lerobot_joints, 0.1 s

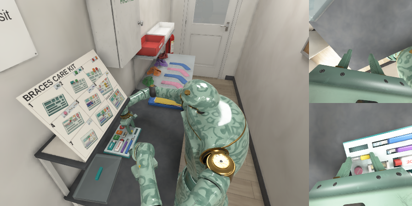R joints 84 48 -71 98 -133 126 23, 496 -250 30, -26 9 -96, 33 95 0, 54. L joints 99 47 -73 130 140 -126 66, 409 170 124, -2 -2 -100, -88 -47 2, 50. Torso joints 193. Base. Camera 400 583 887, -6 -80 -60, -100 7 0
{"right_j1.pos": 83.9, "right_j2.pos": 48.4, "right_j3.pos": -70.7, "right_j4.pos": 97.6, "right_j5.pos": -133.3, "right_j6.pos": 126.0, "right_j7.pos": 22.7, "right_grip.pos": 49, "left_j1.pos": 98.7, "left_j2.pos": 46.5, "left_j3.pos": -73.2, "left_j4.pos": 130.0, "left_j5.pos": 139.8, "left_j6.pos": -126.4, "left_j7.pos": 66.1, "left_grip.pos": 46, "t1.pos": 192.5, "forward.pos": 0.0, "left.pos": 0.0, "turn_left.pos": 0.0}

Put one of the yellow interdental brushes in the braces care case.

{"right_j1.pos": 83.9, "right_j2.pos": 48.4, "right_j3.pos": -70.7, "right_j4.pos": 97.6, "right_j5.pos": -133.3, "right_j6.pos": 126.0, "right_j7.pos": 22.7, "right_grip.pos": 63, "left_j1.pos": 98.7, "left_j2.pos": 46.5, "left_j3.pos": -73.2, "left_j4.pos": 130.0, "left_j5.pos": 139.8, "left_j6.pos": -126.4, "left_j7.pos": 66.1, "left_grip.pos": 46, "t1.pos": 192.5, "forward.pos": 0.0, "left.pos": 0.1, "turn_left.pos": 0.0}
